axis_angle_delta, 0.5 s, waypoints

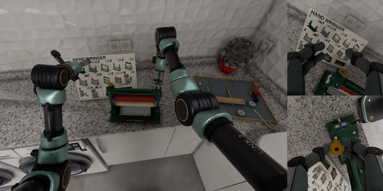R 662 -81 276, -1 0 -100, -95 31 1, 19, tips 0 -18 144, 12 18 145, -12 19 146. L 631 291 385, 87 7 -49, 29 -87 40, 39, tips 0 29 145, 12 -27 146, -12 -27 146. Base. Head 0 49. Camera 130 7 757, 66 0 -75, 0 -100 0

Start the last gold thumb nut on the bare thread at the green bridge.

right position: 0.1 -0.2 0.0; rotation: 0.98 0.17 -0.04 0.2; gripper: 0.4; thumb: 0.0 2.2 -1.0; index: 0.0 -1.7 -0.7; middle: 0.0 -2.3 -1.0
left position: 0.0 -0.2 0.0; rotation: 0.88 0.43 0.21 0.3; gripper: 3.9; thumb: 0.0 0.0 0.0; index: 0.0 0.0 0.0; middle: 0.0 0.0 0.0
base: 0.1 -0.1 0.0
head: -0.1 0.0
